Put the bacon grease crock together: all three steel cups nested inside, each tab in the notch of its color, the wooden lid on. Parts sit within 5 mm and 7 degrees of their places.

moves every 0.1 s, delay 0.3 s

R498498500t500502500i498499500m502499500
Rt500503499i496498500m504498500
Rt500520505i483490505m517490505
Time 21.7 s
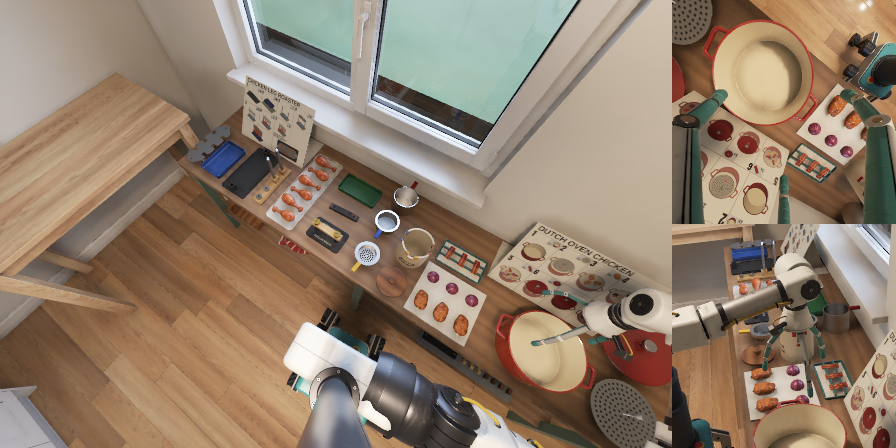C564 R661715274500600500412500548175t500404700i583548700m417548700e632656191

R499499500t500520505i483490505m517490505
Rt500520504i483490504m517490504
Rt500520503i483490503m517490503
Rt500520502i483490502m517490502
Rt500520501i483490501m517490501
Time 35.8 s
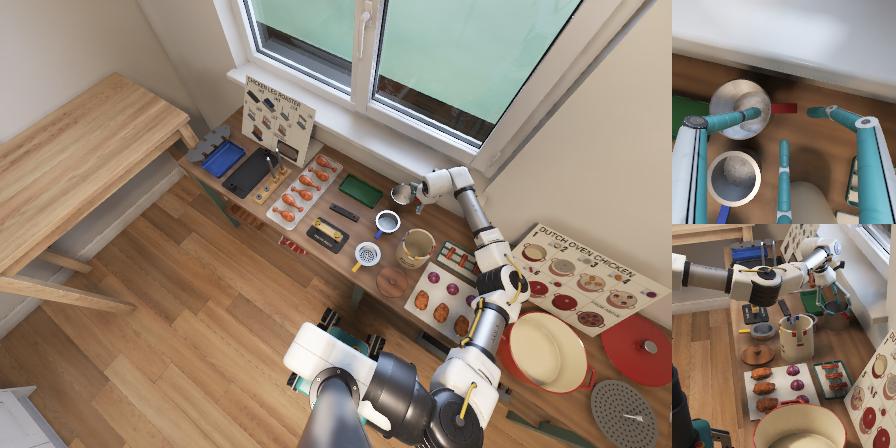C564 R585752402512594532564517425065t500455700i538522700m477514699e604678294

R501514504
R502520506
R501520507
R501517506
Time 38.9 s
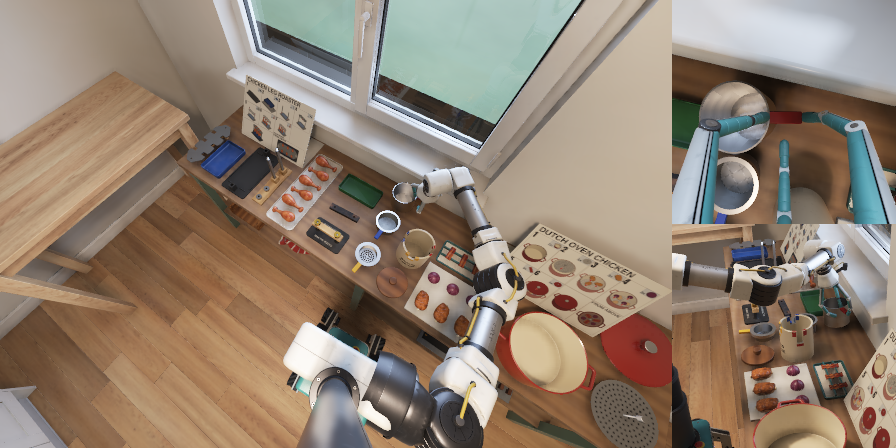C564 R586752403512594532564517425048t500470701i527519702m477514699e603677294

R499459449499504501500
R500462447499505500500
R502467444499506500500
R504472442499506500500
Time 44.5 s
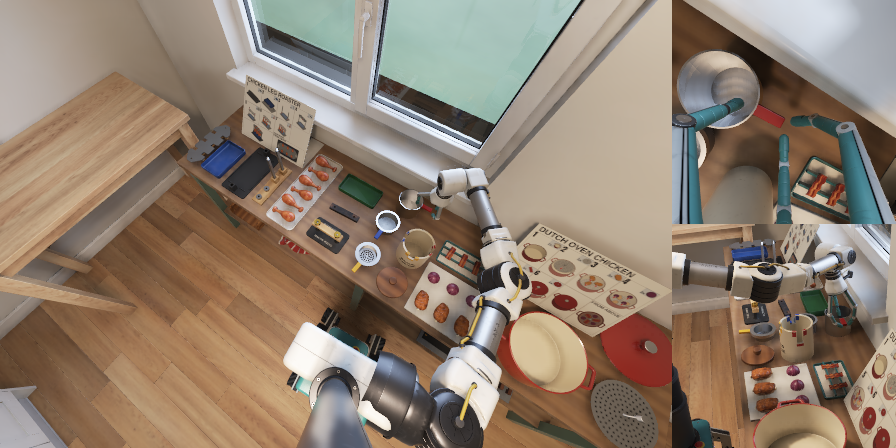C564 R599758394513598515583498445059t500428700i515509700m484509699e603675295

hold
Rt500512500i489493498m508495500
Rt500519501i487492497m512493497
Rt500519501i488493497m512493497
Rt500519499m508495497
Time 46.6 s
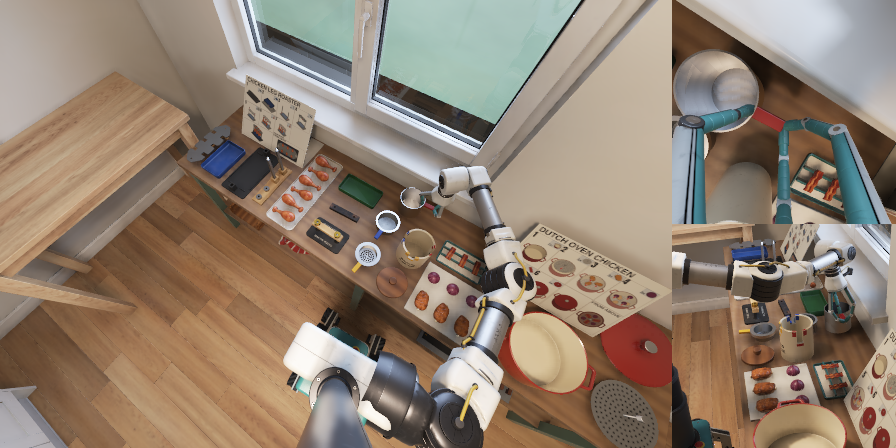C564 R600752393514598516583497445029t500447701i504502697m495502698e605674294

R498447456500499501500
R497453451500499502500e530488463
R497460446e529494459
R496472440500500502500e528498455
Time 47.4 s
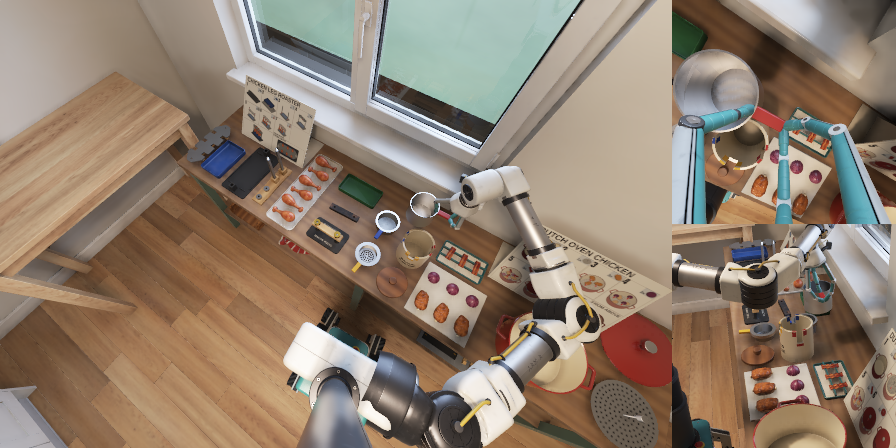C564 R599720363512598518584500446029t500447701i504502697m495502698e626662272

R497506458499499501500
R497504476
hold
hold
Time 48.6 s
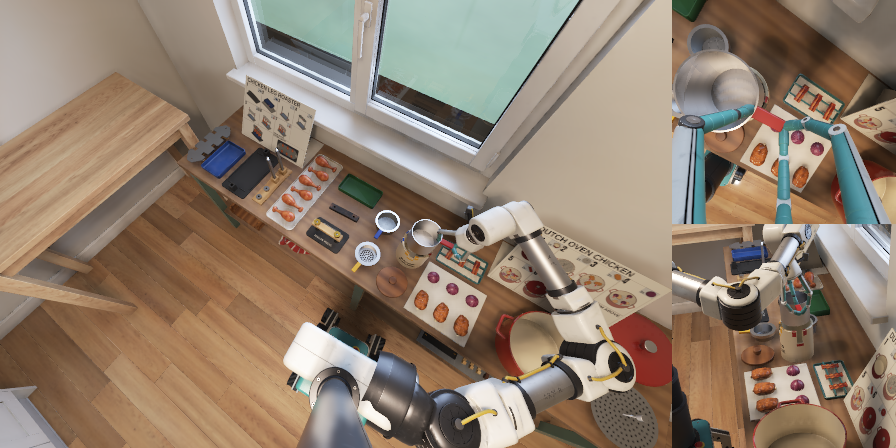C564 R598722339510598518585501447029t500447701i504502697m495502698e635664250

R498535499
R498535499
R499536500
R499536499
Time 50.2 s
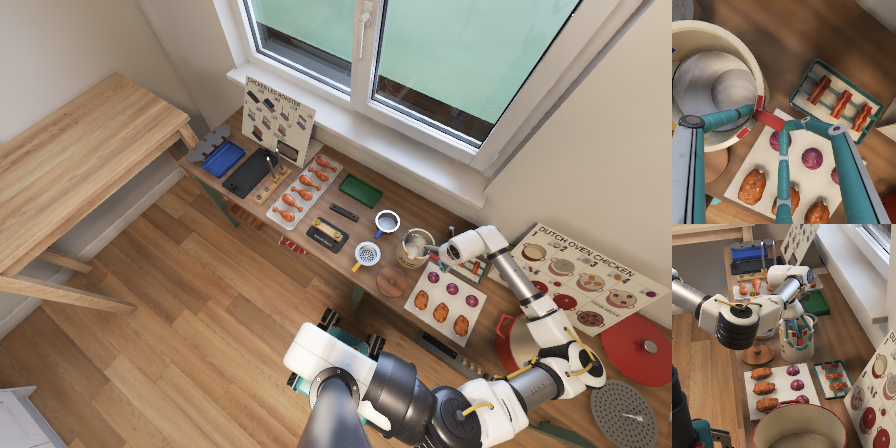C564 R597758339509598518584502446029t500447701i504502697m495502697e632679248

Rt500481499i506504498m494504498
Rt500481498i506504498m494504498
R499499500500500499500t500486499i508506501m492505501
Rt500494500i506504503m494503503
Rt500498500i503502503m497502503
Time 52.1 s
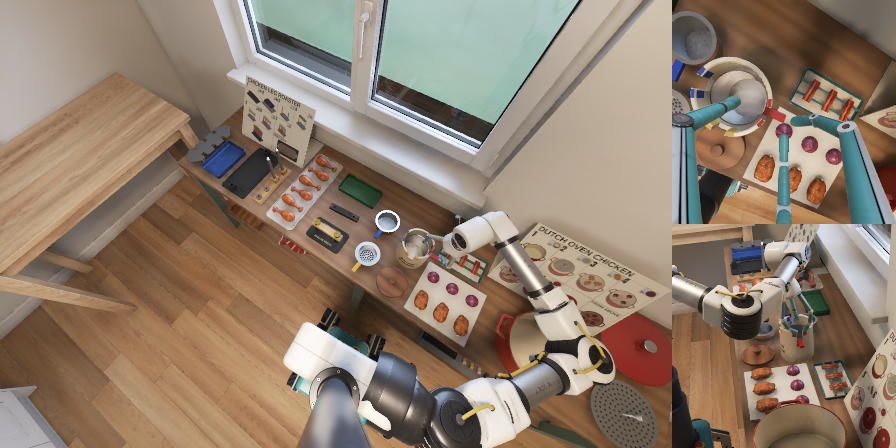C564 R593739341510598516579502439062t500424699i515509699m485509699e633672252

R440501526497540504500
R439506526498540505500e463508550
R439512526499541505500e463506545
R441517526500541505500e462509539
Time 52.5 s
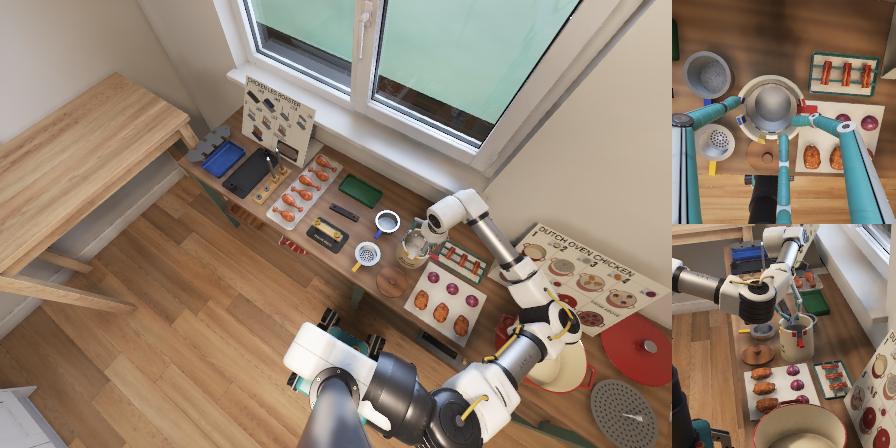C564 R576736348511599506545501410062t500424699i515509699m485509699e624674272

R445523526500541505500
R450530525501540505500
R457536523501539504500
R463538520502537504500
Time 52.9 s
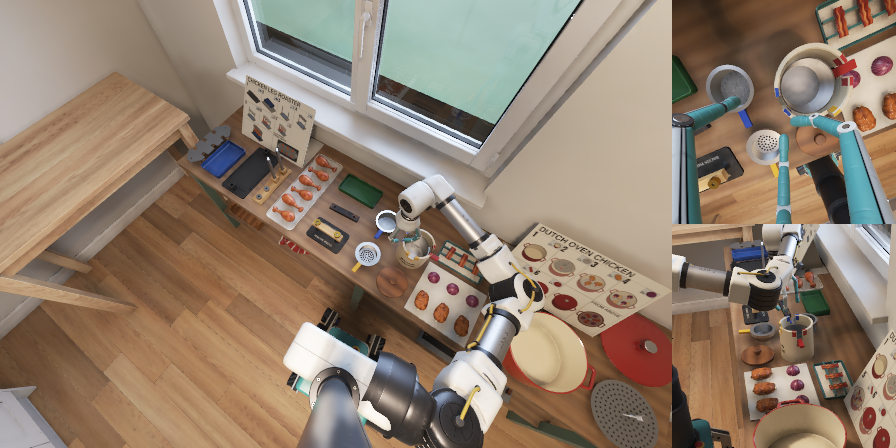C564 R555741356506600500497500400062t500424699i515509699m485509699e610676288

R473534515502529503500
R482527510502521502500
R491516505
R496507502501505500500
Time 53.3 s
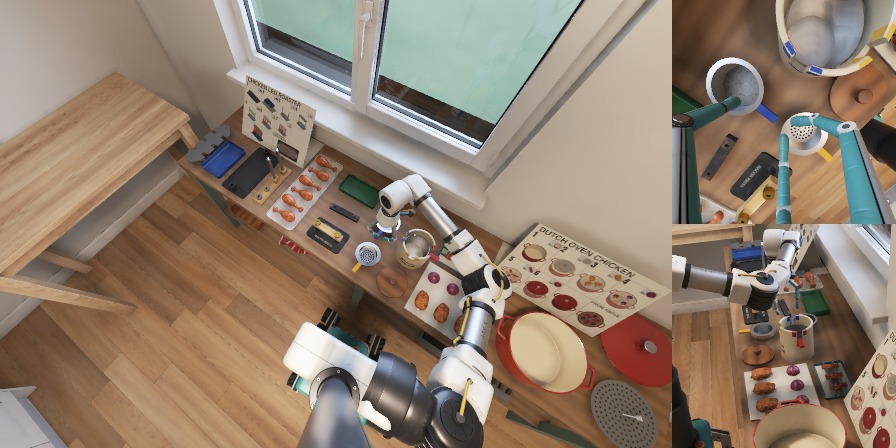C564 R540753364501600498452499412062t500424699i515509699m485509699e598685296

hold
hold
hold
R499507499
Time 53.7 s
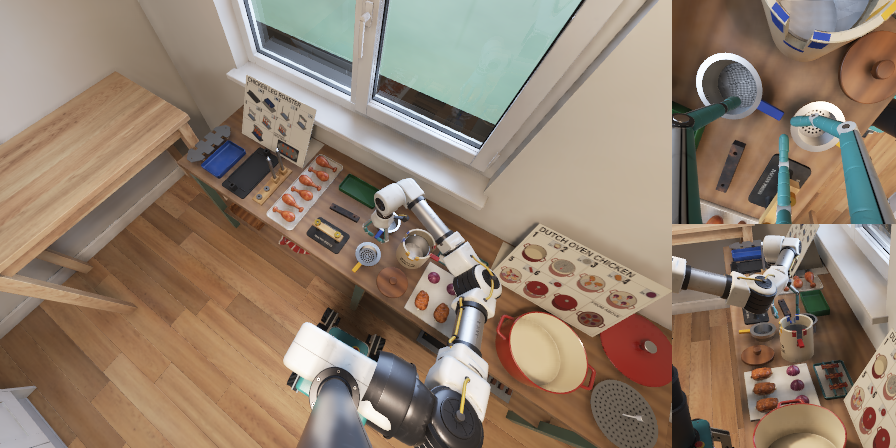C564 R537759366500600500441500420062t500424699i515509699m485509699e593689297

R498516499
R499522499
R498521500
R499518500
R499515500
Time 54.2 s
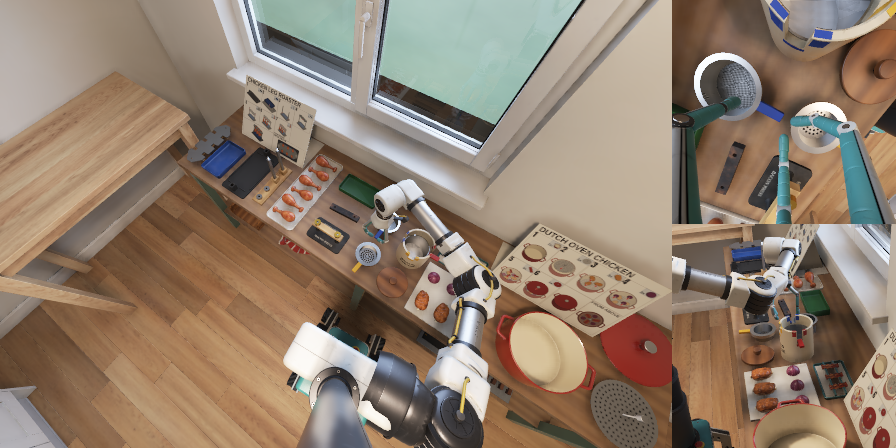C564 R537761366500600500441500420062t500424699i515509699m485509699e593690297

R499509499
hold
hold
hold
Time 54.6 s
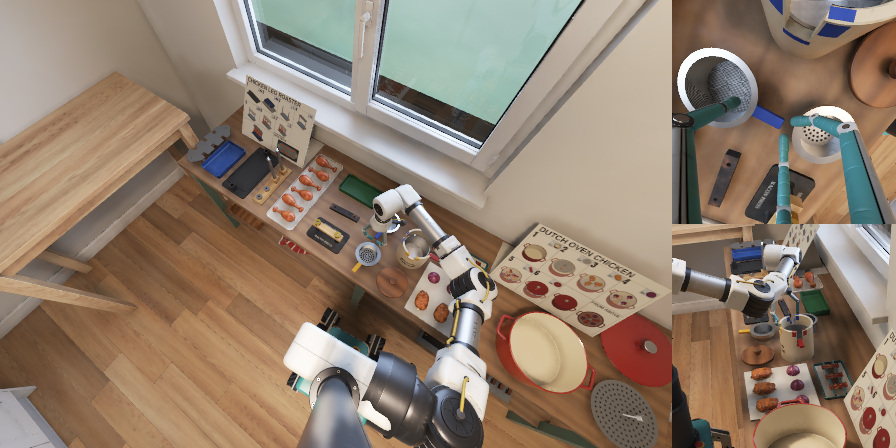C564 R537769366500600500441500420062t500424699i515509699m485509699e592693296

Rt500520502i489493498m512493498
hold
Rt500520501i489493497m512493497
Rt500519500i491495498m509495497
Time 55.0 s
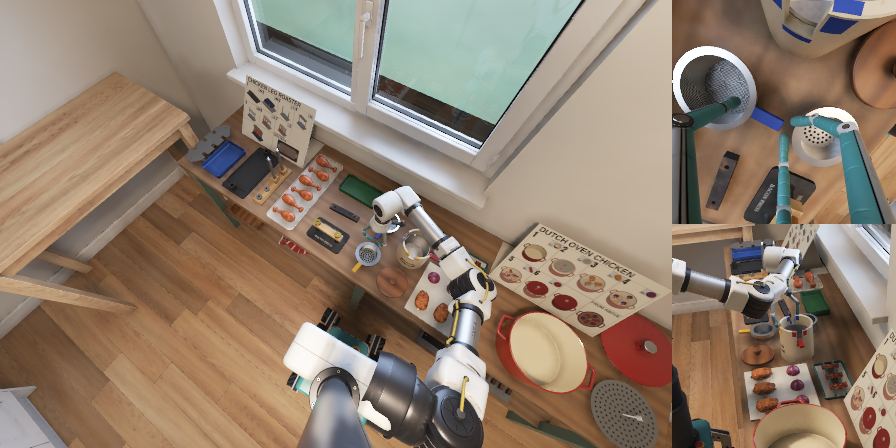C564 R537770366500600500441500420061t500424700i515509699m485508699e592694295

Rt500519500i488492497m513491495
Ri489491496m513489494
Ri487487493m512486493
Ri488485493m511484493
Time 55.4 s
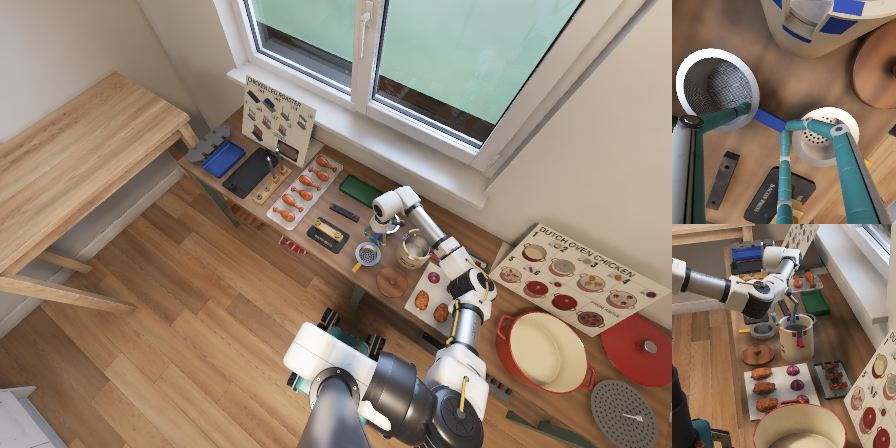C564 R537770366500600500441500420036t500443701i506506698m495506698e592694295

Ri489483493m510482493
Rt500517499i490483492m510482492
hold
hold
hold
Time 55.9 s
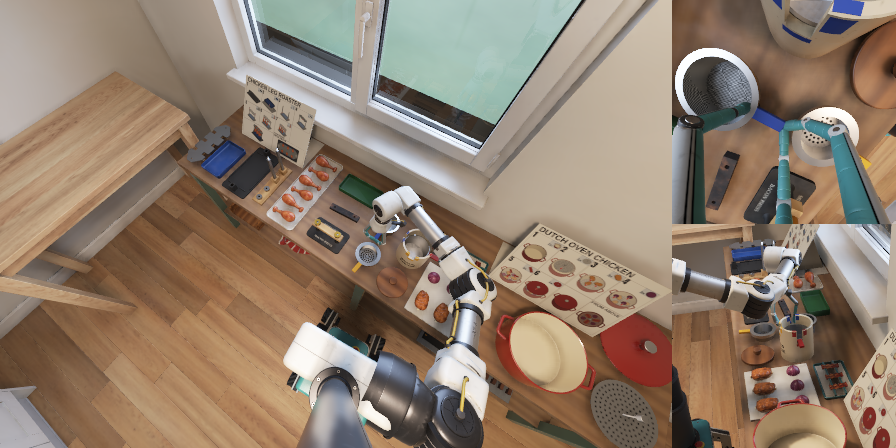C564 R537770366500600500441500420034t500440701i504502698m495502698e592694295

hold
R499500500
hold
hold
R499500499
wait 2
R499491500500501500500
R499480502500504500500
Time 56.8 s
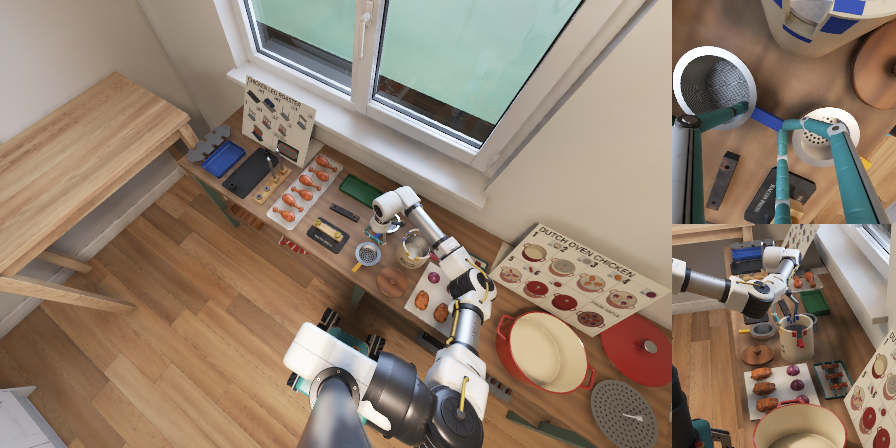C564 R537770366500600500441500420035t500438701i504500697m495500697e592694295

R499464506500510500500
R499452509500518500500
R500442514500527500500
R502439517500534500500
R506437518500538499500
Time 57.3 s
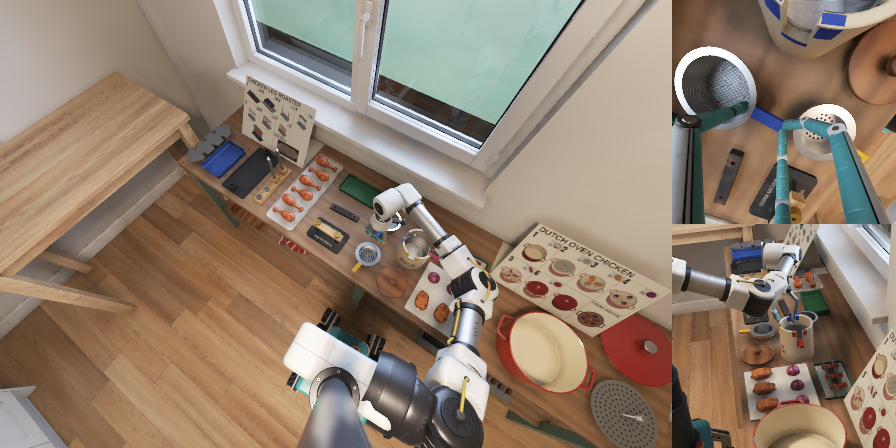C564 R537764367500600500437500422035t500438701i504500697m495500697e592692296

R510440516500540499500
R517448510500540499500e506469508
R521460501500540499500e516467501
R524475492500541499500e524470494
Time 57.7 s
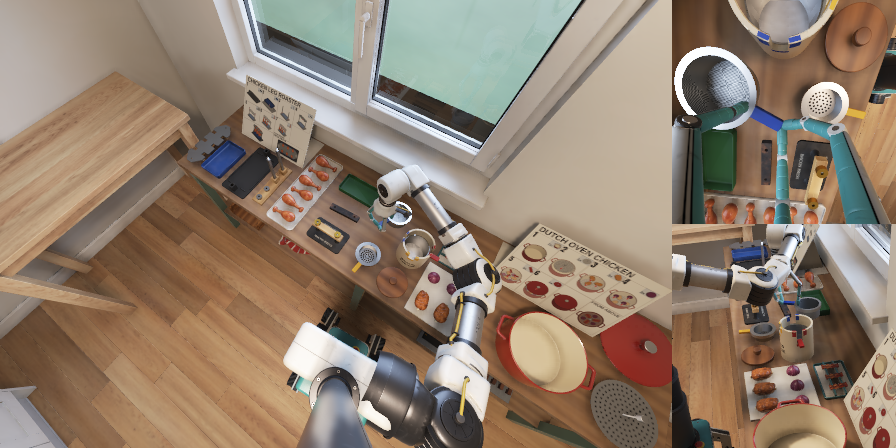C564 R539744372500600500413500451035t500438701i504500697m495500697e592683301

R524487485500541499500e526479488
R522497481499540499500e524493484
R520502479499538499500
R515506482499532500500
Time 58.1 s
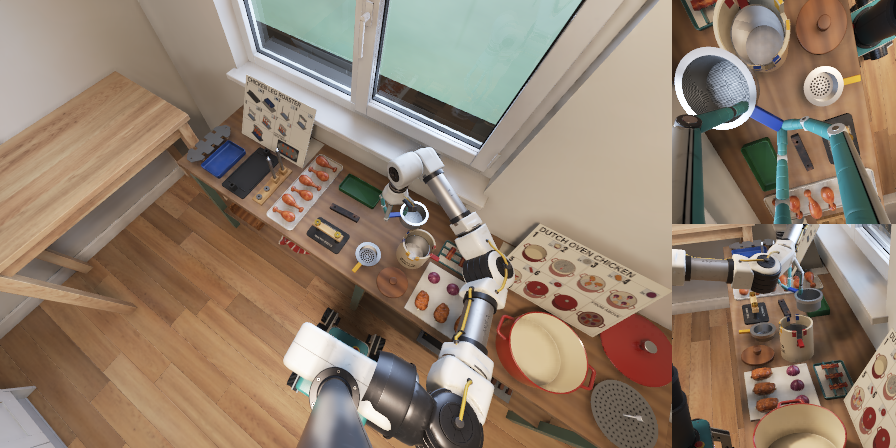C564 R546729374501600500400501497035t500438701i504500697m495500697e596672302

R511508486500524500500
R505506492500514500500
hold
hold
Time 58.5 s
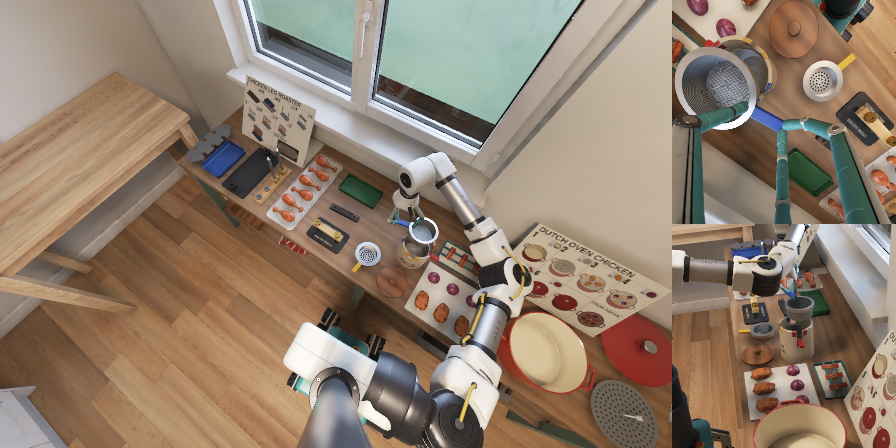C564 R553729367501600499409502542035t500438701i504500697m495500697e603671296

R499499500499500499500
hold
R499498499
R498500499
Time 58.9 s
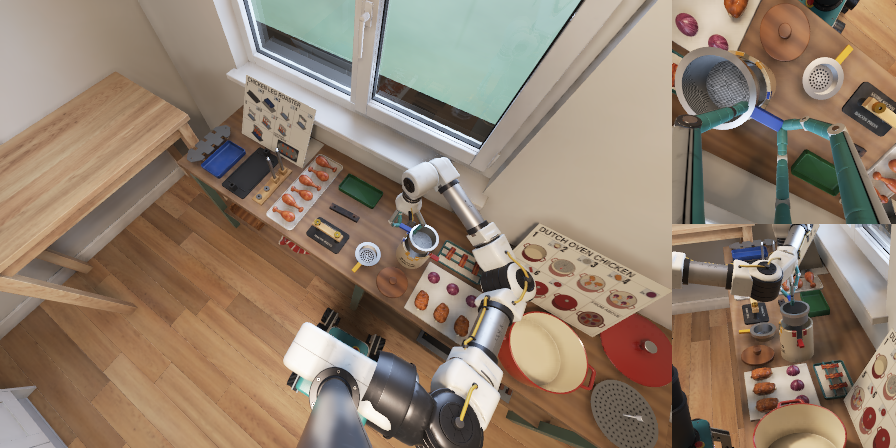C564 R555731366501600499415501553035t500438701i504500697m495500697e605673295

R497507499500500499500
R497517500501500498500
R497526500
R498532501
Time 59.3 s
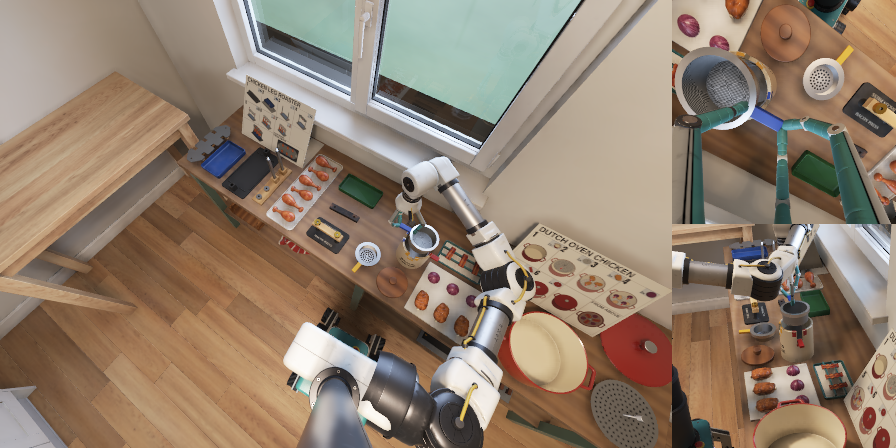C564 R555731365501600499415502553035t500438701i504500697m495500697e605673295

R498535500
R499535500
R498531499
R498526499
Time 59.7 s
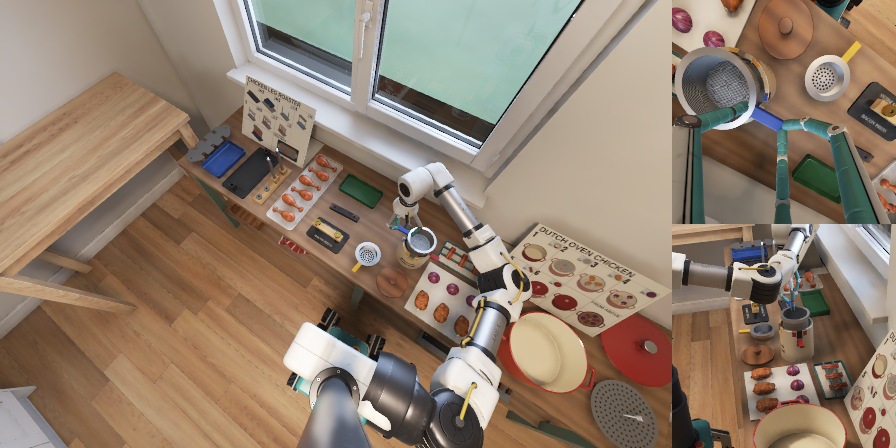C564 R554739366503600499415503553035t500438701i504500697m495500697e604677294

R499521499
R499516499
hold
R498503500
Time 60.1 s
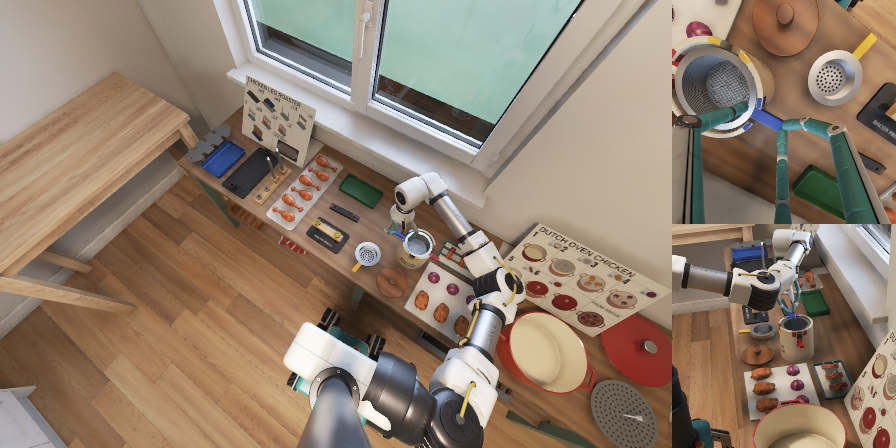C564 R554751366503600499415503553035t500438701i504500697m495500697e603682293

hold
hold
hold
Rt500491501i510506502m492505500
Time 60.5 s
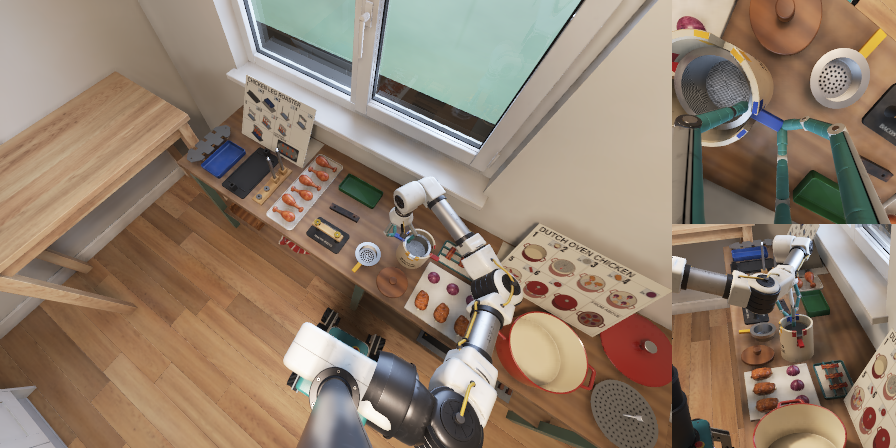C564 R554755366503600499415503553035t500438701i504500697m495500697e603684293

Rt500490500i510506501m494504498
Rt500488499m494504498
Rt500487499i510507501m491506501
R499499499t500490499i504504501m494505503
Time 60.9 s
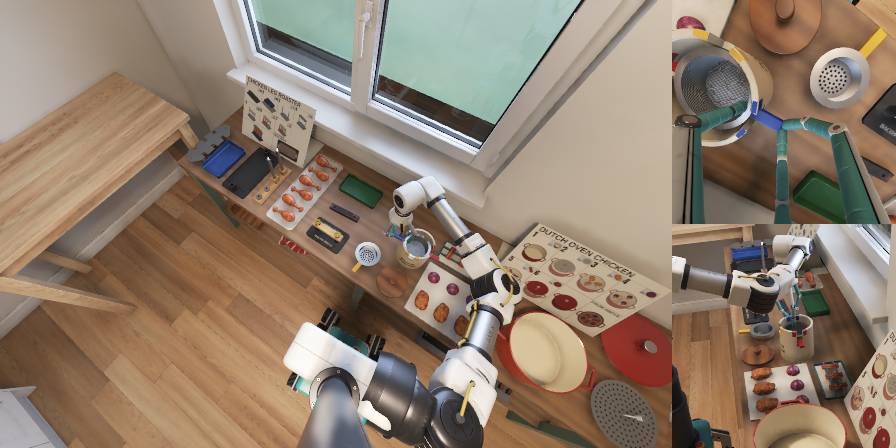C564 R554755366503600499415503553041t500434702i508501697m493501696e602684293

Ri501502501m497504503
Ri498500501m501502502
Ri498500500
Rm501500501
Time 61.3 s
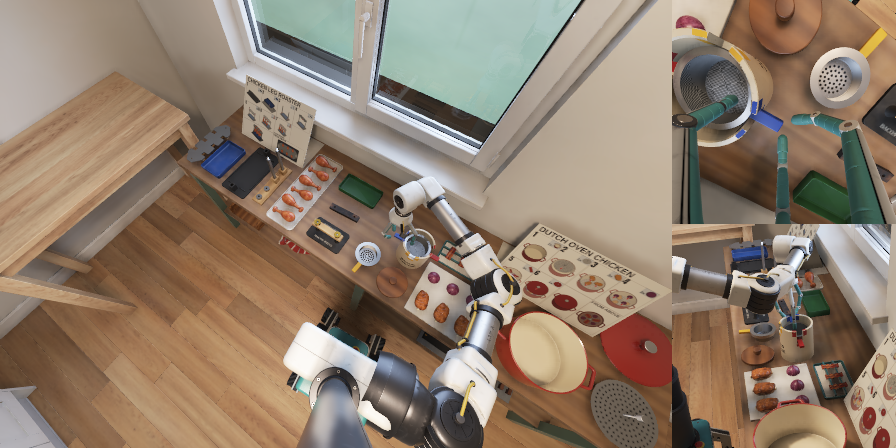C564 R554755366503600499415503553067t500418700i518509699m483508697e602684293

Ri499500500
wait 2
R499487500
R499474499
R498463499500499500500
R496461497500498500500
R489467493500492500500
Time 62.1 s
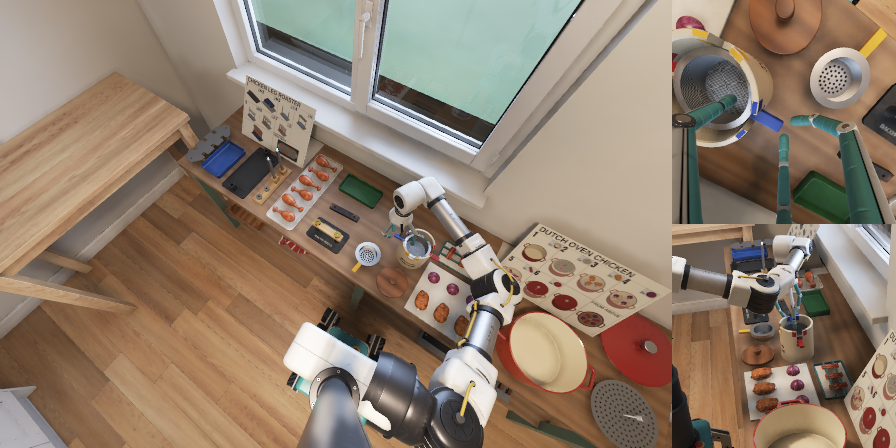C564 R554755366503600499415503553066t500418700i516509699m485509699e603684293

R479476486500484500500
R467488477499475501500
R458497470499467501500
R454507466499462501500
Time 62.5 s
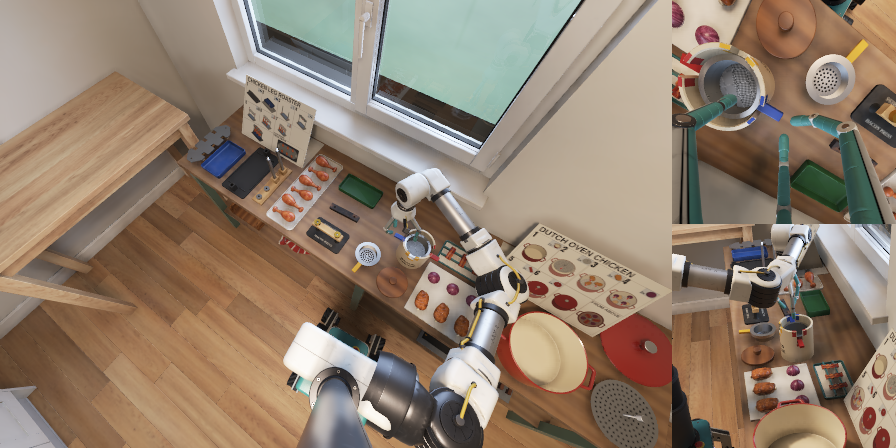C564 R553742365503600500414502550066t500418700i515509699m485509699e604678294

R453515464500461501500
R454523463500460501500
R456529462499460501500
R458532463499460501500
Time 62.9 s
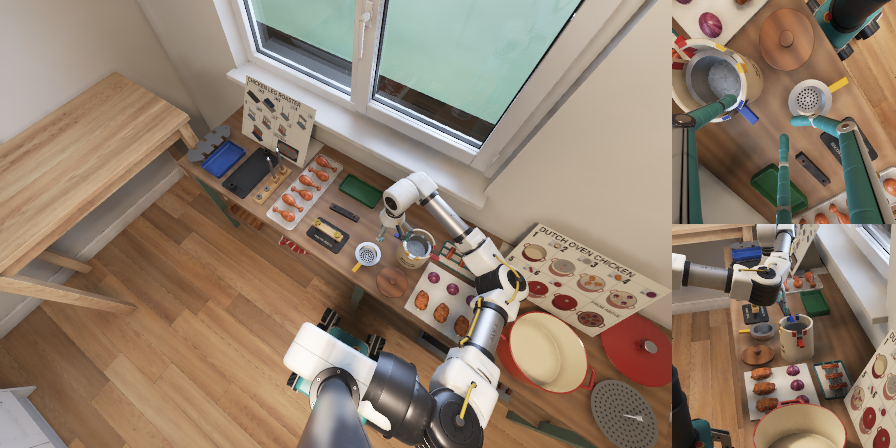C564 R541740356502600501401502517066t500418700i515509699m485509699e603678295

R460532464499461501500
R463530467499462501500
R468527470499464500500
R475523477500471500500
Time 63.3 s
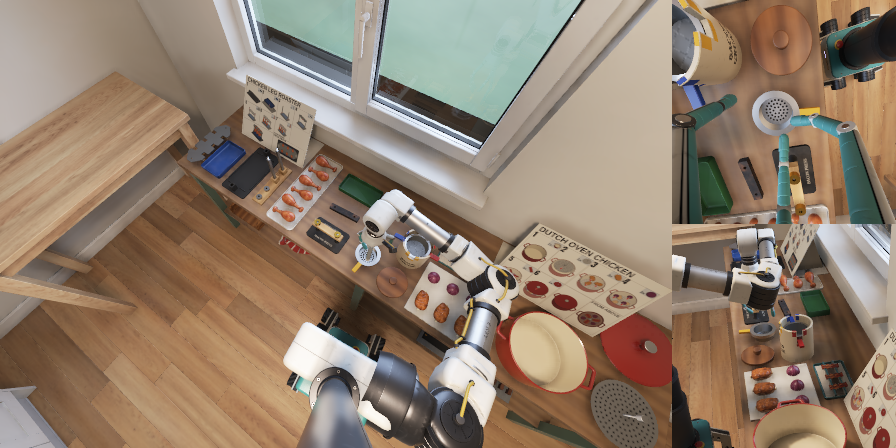C564 R526750343501600501405501469066t500418700i515509699m485509699e600683295

R483517484500479500500
R490510491500488501500
hold
hold
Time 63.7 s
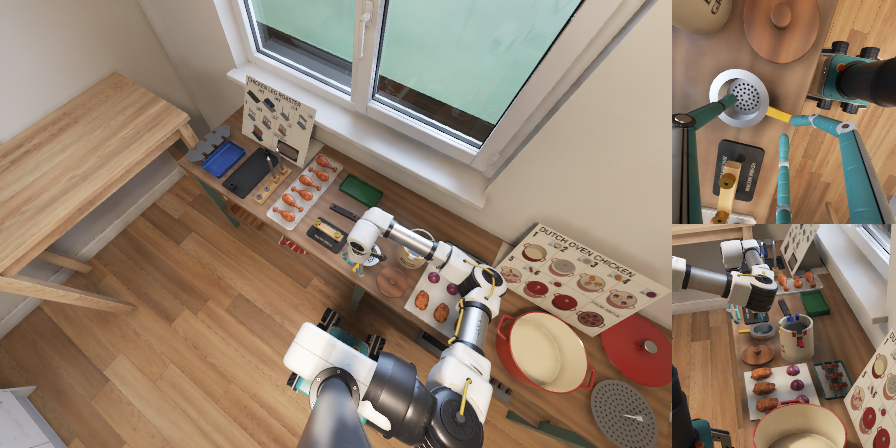C564 R515760333500600500427500431066t500418700i515509699m485509699e595688297

R499500499
hold
R499501500
R499508500
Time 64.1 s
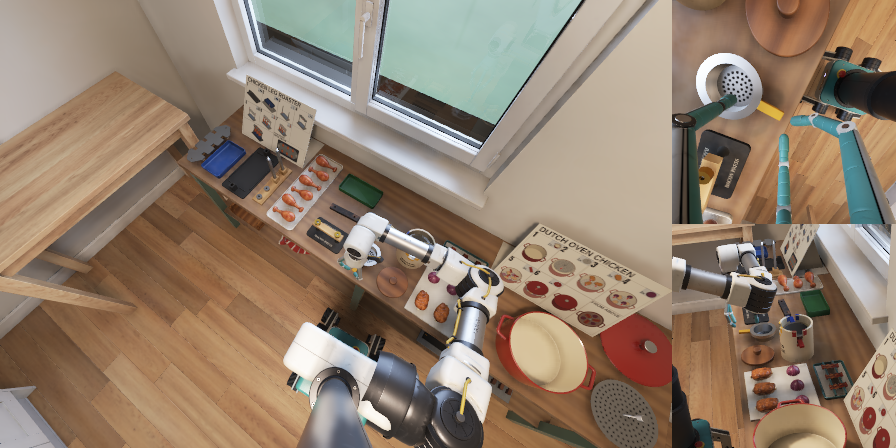C564 R512763330499600500435500424066t500418700i515509699m485509699e595689296

R499515500500500499500
R499520500
R498520500
R498519499
R499516499
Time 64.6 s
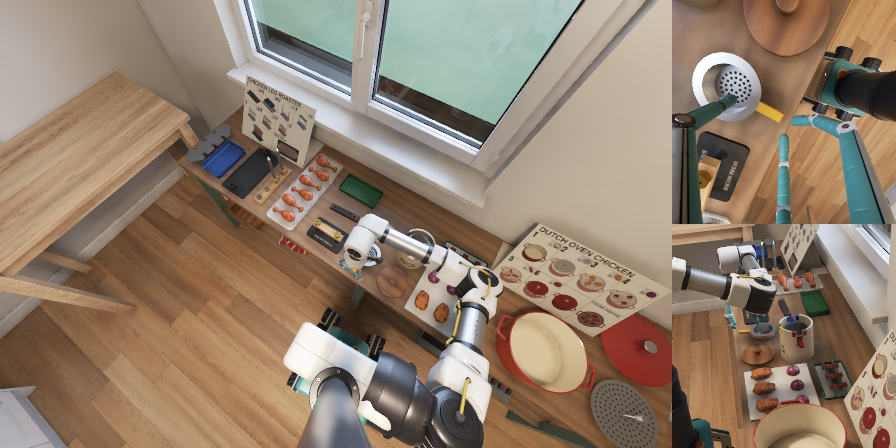C564 R512765330500600500435500424066t500418700i515509699m485509699e594690296

hold
R499503500
hold
hold
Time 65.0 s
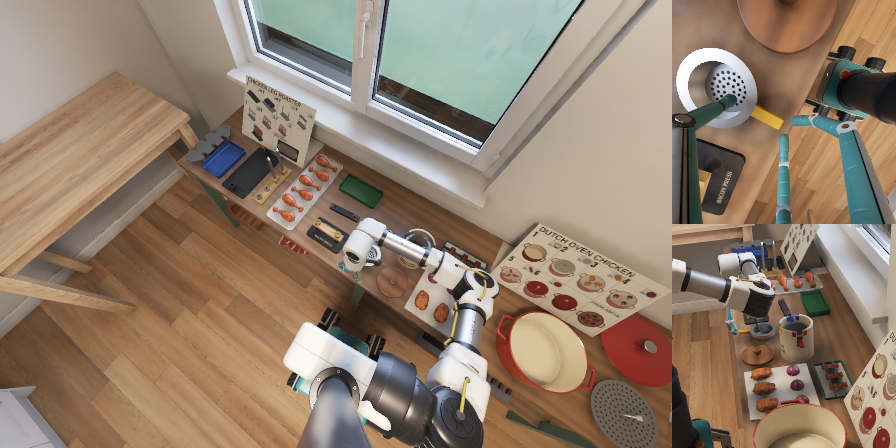C564 R512772330500600500435500424066t500418700i515509699m485509699e593693295

Rt500514501i488493497m512493497
Rt500520503
Rt500519502i488494497m512493497
Rt500516501i494497499
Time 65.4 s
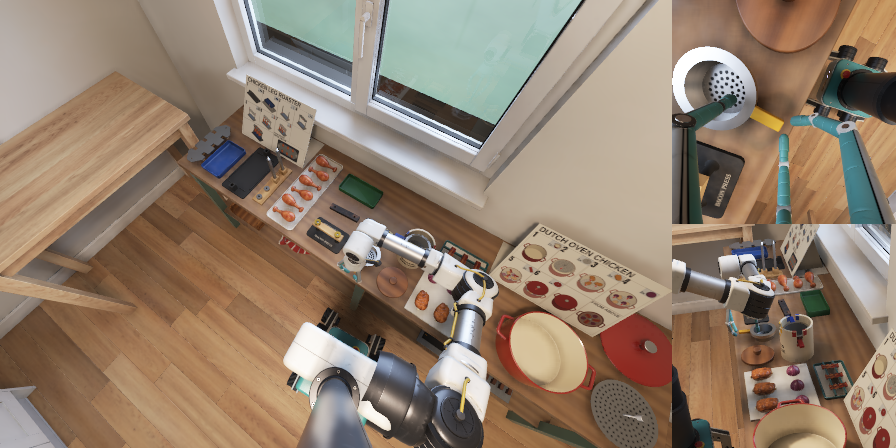C564 R512773331500600500435500424065t500418700i515508699m485508699e593694295

Rt500517501i490494498m510494498
Rt500520501i489492497m511492497
Rt500520500i488489495m511489495
Ri487486493m512486493
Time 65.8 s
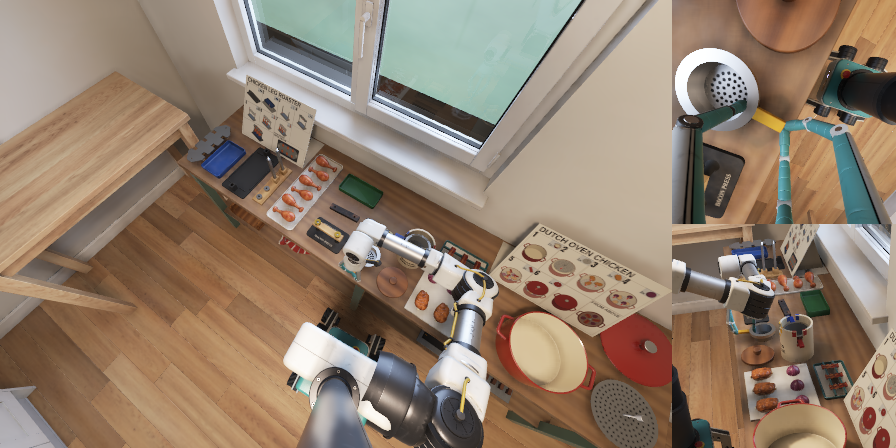C564 R512773331500600500435500424039t500436702i505505698m495505698e593694295

Ri488485493m511484493
Ri489483493m510483493
hold
R499500500
hold
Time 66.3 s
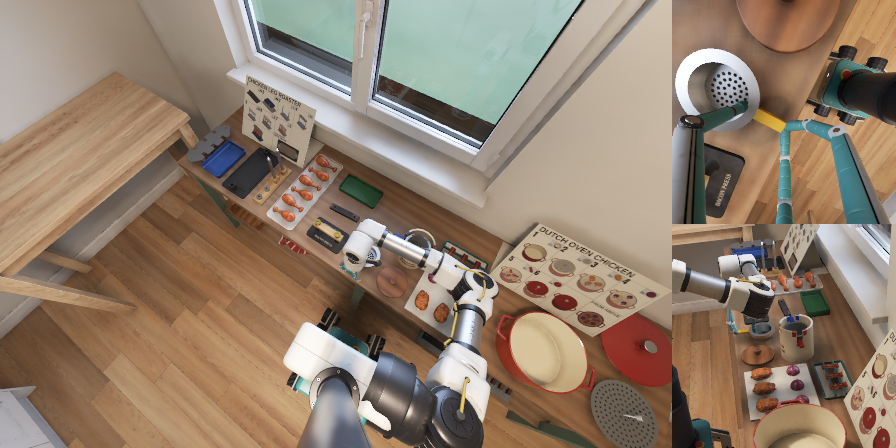C564 R512773331500600500435500424038t500437702i504504699m495504699e593694295

R499498500
R500491500
R501481500
R505466500500498500500
R511454500500497500500
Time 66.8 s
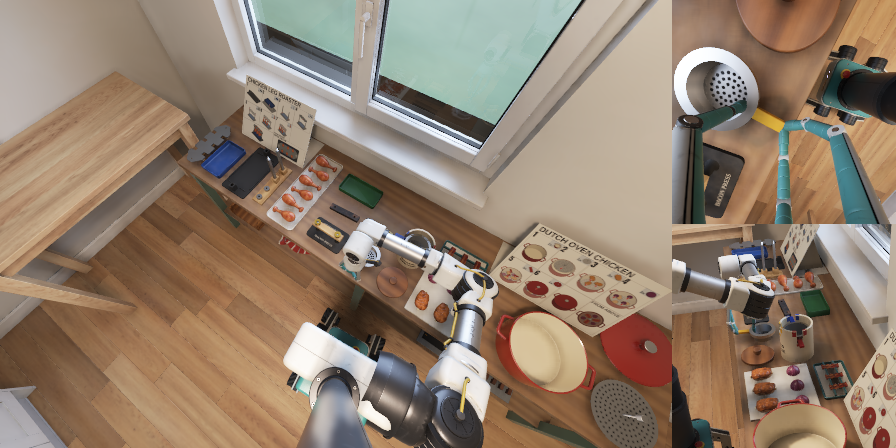C564 R512773331500600500435500424038t500435702i504503699m495503699e593694295

R518446499500495500500
R525443499500494500500
R530444499500493499500
R535447499500492499500
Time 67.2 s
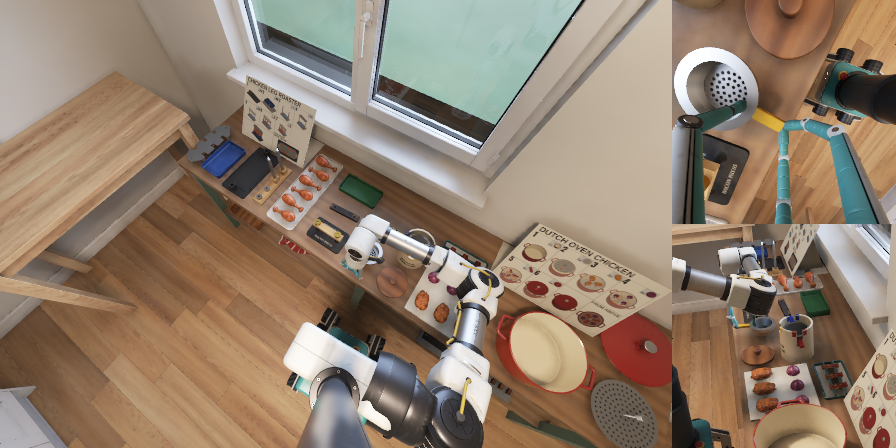C564 R514764330500600500436500423038t500435702i504503699m495503699e596689295

R540452499500493499500
R546459499500495499500
R552469499500497499500
R557480499
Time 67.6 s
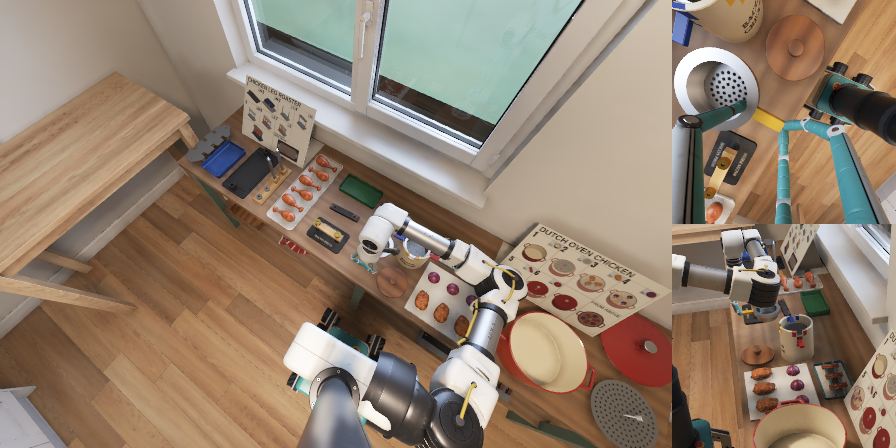C564 R524744330500600501443500418038t500435702i504503699m495502699e605678293

R560491499
R559499499
R550504499
R537507499
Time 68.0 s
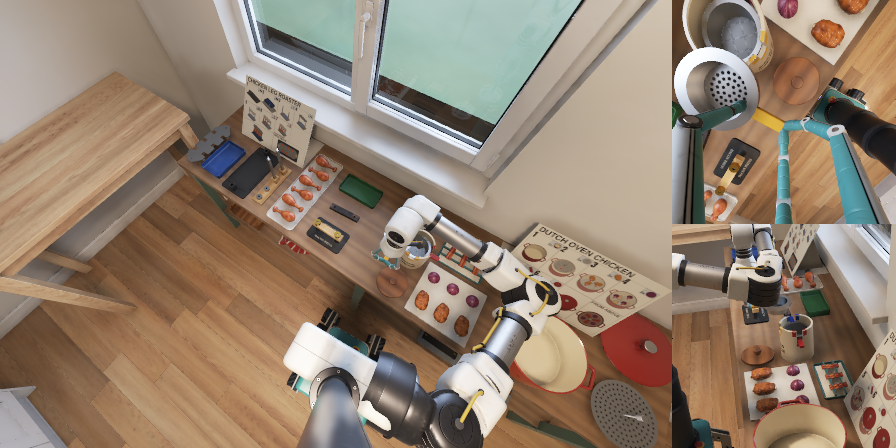C564 R542733330500600501447501415038t500435702i504503699m495502699e617670284

R520505499
hold
R501500500501500499500
hold
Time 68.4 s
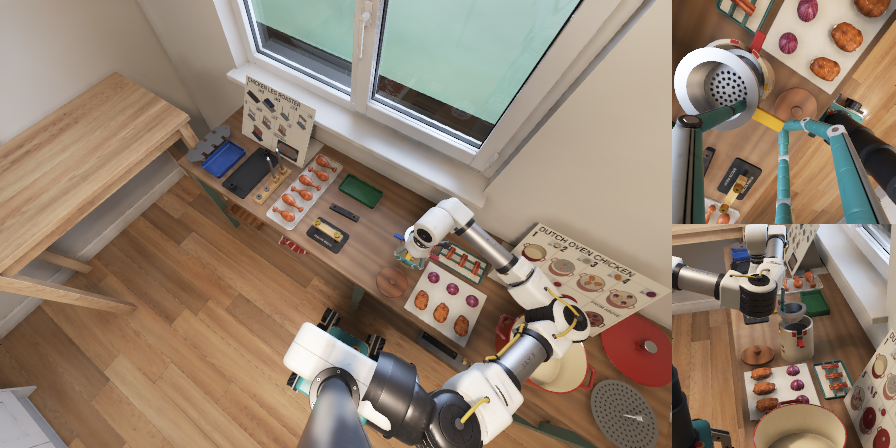C564 R560734330500600501447500415038t500435702i504503699m495502699e625669271

hold
R499506500499499500500
R499514501
R499525501498499501500
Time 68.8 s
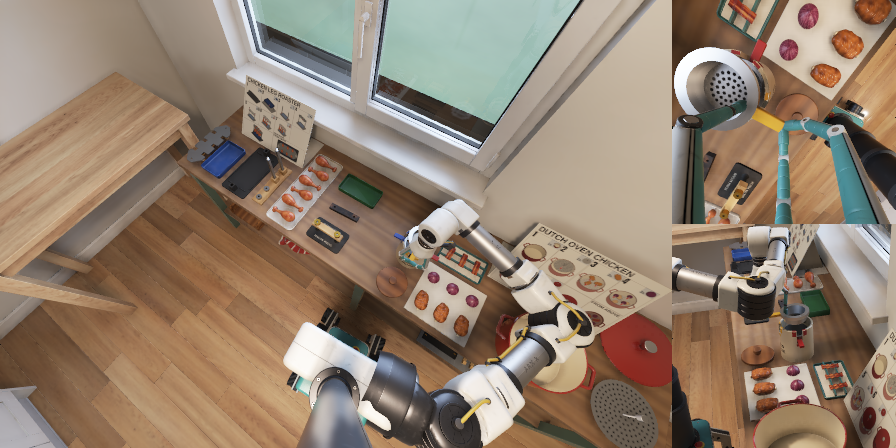C564 R563735330500600501447501415038t500435702i504503699m495502699e626669269

R499531500499499500500
R499531500
R499527500e500508496
R499521500e501507495
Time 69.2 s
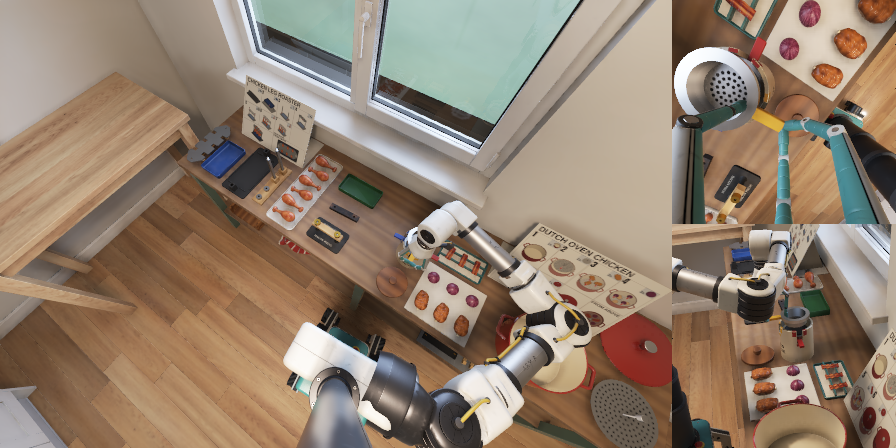C564 R563739331500600500447500415038t500435702i504503699m495502699e626671269

R499516499e501506495
R499510499e501505495
hold
hold
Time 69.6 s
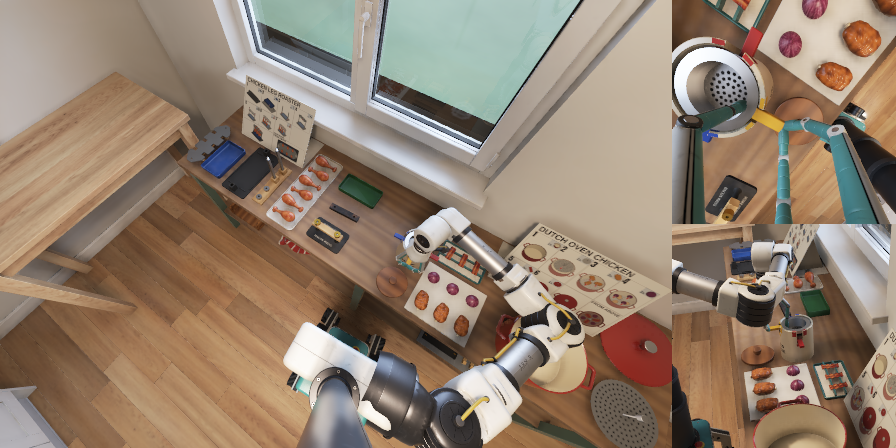C564 R563749331500600499448499415038t500435702i504503699m495502699e625675269

hold
Rt500493501i508505500m492505500
Rt500495501i506504498m494504498
Rt500496501i507504498m493504498
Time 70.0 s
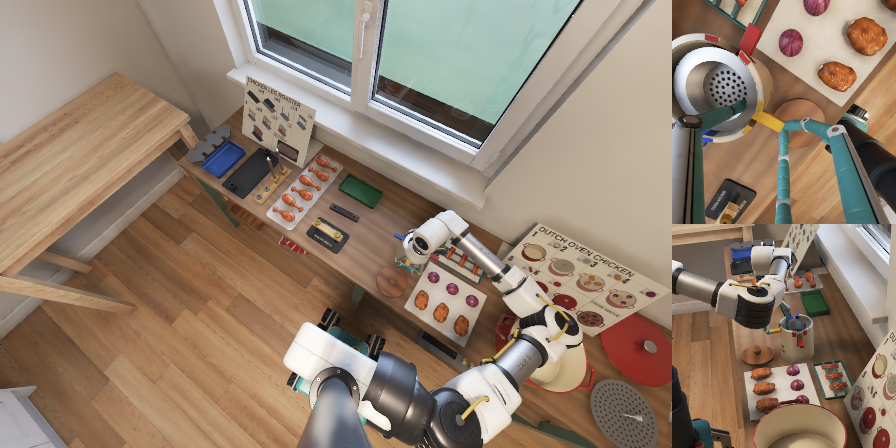C564 R563752331500600500448500415038t500435702i504503699m495502699e625676268

Rt500492500i508505499m492505499
Rt500487498i512507502m488507502
Rt500485497i514508503m486508503
Rt500489497i513507502m488507502
